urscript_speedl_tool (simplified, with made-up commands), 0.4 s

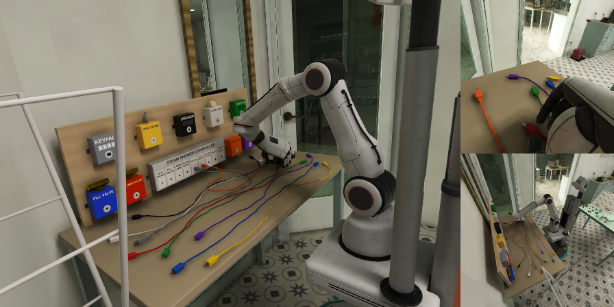R 178 470 1268, 6 91 42, 99 0 -15, 11, tips 24 43 155, 25 90 157, 9 61 105, -14 57 94, -30 56 85. Base. Camera 485, -3 30 95, 99 10 0

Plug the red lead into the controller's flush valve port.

speedl(in_tool([-0.016, 0.008, 0.036, -0.01, -0.01, 0.01]), a=5)
rq_move(241)
set_thumb([0.001, 0.004, -0.004])
set_index([0.001, -0.006, -0.004])
set_middle([0.001, 0.002, 0.001])
set_ring([0.000, 0.001, -0.002])
set_little([-0.002, 0.000, -0.003])
set_base([0.000, 0.000, 0.000])
